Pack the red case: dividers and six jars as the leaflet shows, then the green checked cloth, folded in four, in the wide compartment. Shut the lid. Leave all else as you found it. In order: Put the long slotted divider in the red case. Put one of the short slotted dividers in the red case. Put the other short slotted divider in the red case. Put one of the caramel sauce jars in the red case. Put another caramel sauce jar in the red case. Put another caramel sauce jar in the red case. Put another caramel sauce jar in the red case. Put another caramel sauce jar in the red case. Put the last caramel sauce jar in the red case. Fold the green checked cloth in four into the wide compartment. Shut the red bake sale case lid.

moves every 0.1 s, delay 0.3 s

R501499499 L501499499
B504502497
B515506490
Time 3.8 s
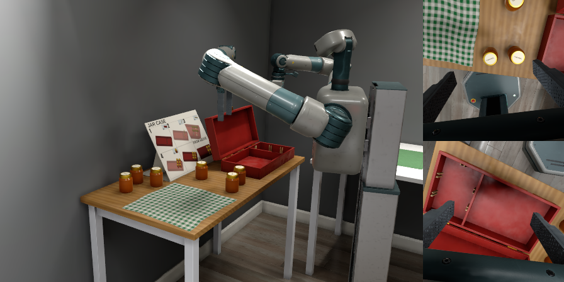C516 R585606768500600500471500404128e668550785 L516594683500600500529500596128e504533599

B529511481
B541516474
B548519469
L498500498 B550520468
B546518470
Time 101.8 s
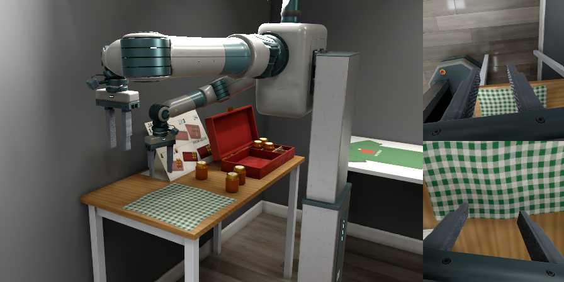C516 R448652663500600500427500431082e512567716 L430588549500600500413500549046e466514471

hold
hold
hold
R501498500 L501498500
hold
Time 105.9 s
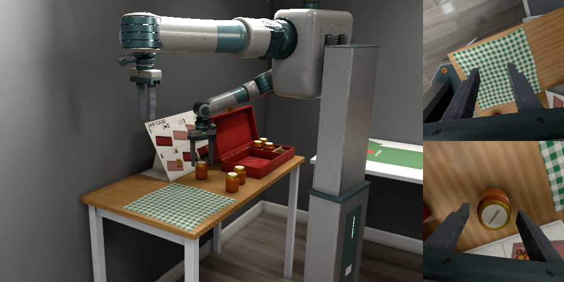C516 R490659715500600500411500454078e567564742 L442580610500600500430500572046e454504526

hold
hold
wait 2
R502488500
R502477500
R505462497
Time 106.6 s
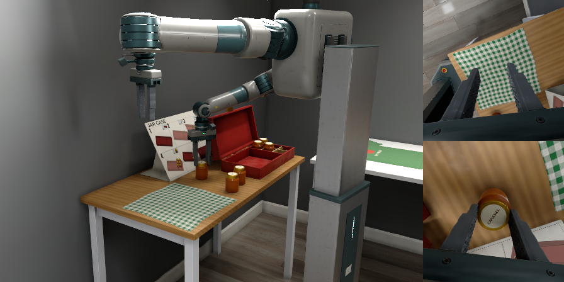C516 R490659715500600500411500454051e567564742 L442580610500600500430500572046e454504526

R510452494500501500500
R522444490500502500500
R533440491500503500500
R547447505499504500500
R556459523499504500500e547484537
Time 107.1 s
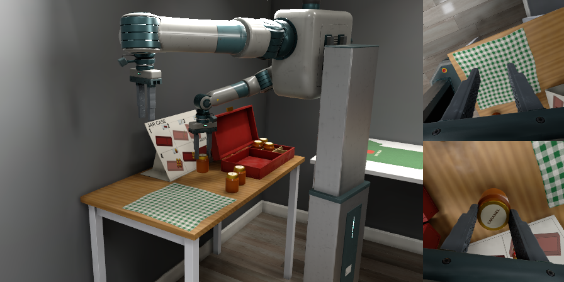C516 R492648714500600500411500455051e568560746 L442580610500600500430500572046e454504526

R561474542499504499500
R561486553500504499500
R559493558500504499500
R558497560500504499500
R557498560500504499500
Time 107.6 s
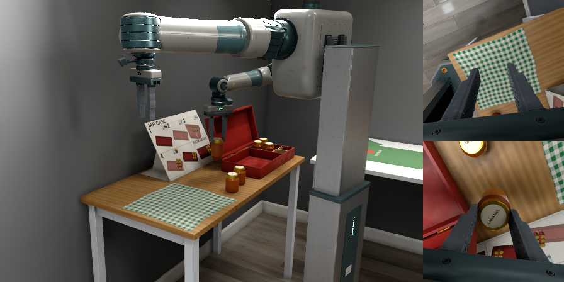C516 R509630718499600500409499459051e583552760 L442580610500600500430500572046e454504526

R557499561500504500500
R557499561500504500500
R557499562500504500500
R557498562501504500500
R556498562501504500500
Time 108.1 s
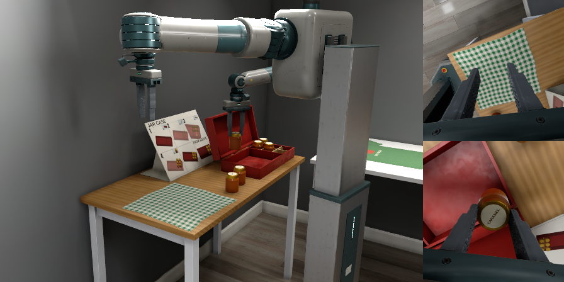C516 R532629743500600500407500464051e611547772 L442580610500600500430500572046e455504526

R557498561501504499500
R557498560500504499500
R557498560500504499500
R557498560501504500500
R557499561501504500500
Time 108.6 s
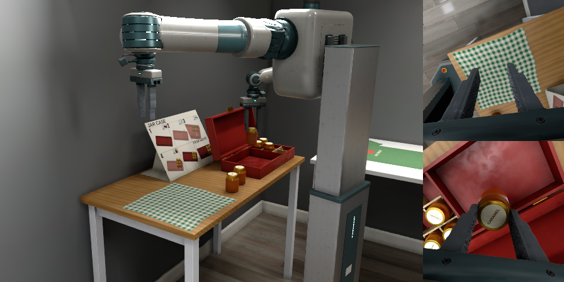C516 R554629769499600500405499469051e637539775 L442580610500600500430500572046e455504526

R556499560501504500500
R553502557501504500500
R548504551501503500500
R537508539501503500500
R526510526
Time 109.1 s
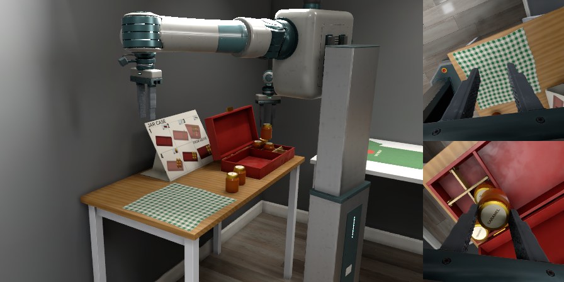C516 R580629797500600500403500475051e655533773 L442580611500600500430500572046e455504526

R514508513
hold
hold
R501498499
hold
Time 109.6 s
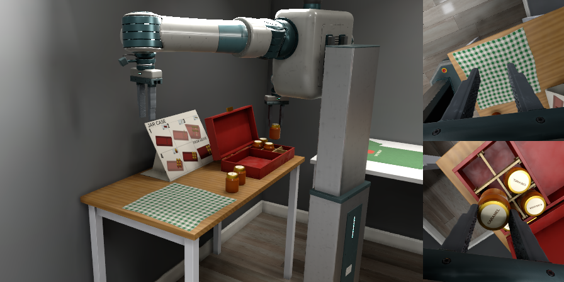C516 R592633810500600500402500479051e661532772 L442580611500600500430500572046e454504526

hold
R500508500499500500500e492502502
R499518500
R499526500
R499527499500501500500
R500525499
R501522499
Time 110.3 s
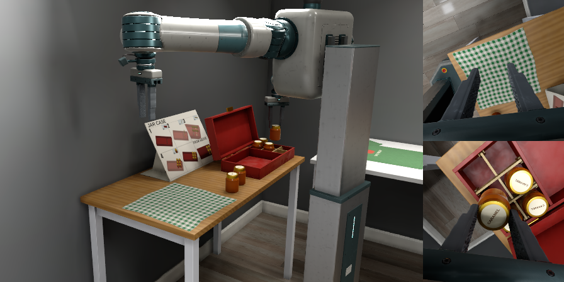C516 R592636811500600500402500478051e659533772 L442580611500600500430500572046e454504526

R501523499
R501525499
R500524499
R501522499
R500517499
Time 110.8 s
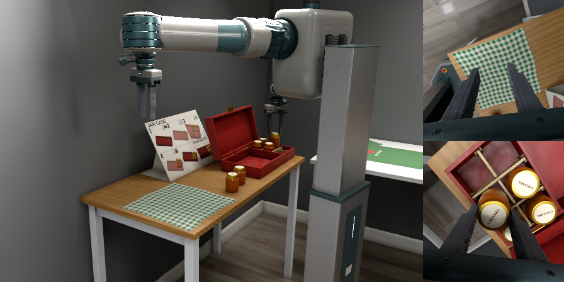C516 R592647811500600499402500479051e656538772 L442580611500600500430500572046e454504526

R500512499
R501507499
hold
hold
hold
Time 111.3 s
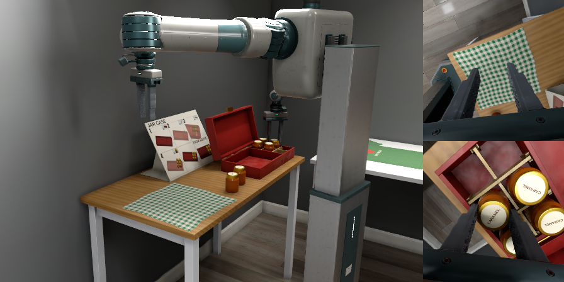C516 R592656811500600499402500479051e652543771 L442580611500600500430500572046e454504526

hold
R501501499500500501511
hold
R501499499
R500489499
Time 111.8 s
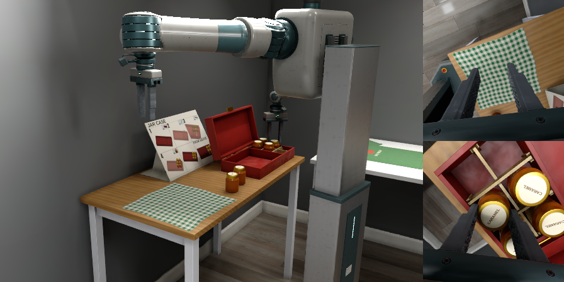C516 R592657811500600500402500479051e652544771 L442580610500600500430500572046e454504526

R500479498
R496470491
R492468481500500500503
R481476463
R473485448499500500503
